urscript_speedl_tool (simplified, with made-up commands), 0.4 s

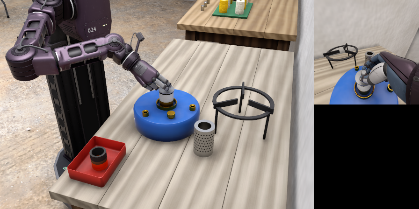R 11 526 902, 61 75 23, 42 -6 -90, 13, tips 13 26 105, 20 53 105, 6 52 105, -8 36 47, -18 35 43. Base. Camera 1474, -2 55 83, 100 3 0

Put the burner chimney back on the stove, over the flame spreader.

speedl(in_tool([0.054, 0.089, -0.048, -0.04, 0.10, 0.07]), a=5)
rq_move(30)
set_thumb([-0.001, -0.081, 0.001])
set_index([0.000, 0.075, 0.003])
set_middle([-0.001, 0.081, 0.001])
set_ring([0.000, -0.002, 0.010])
set_little([0.002, -0.005, 0.010])
set_base([0.000, 0.000, 0.000])
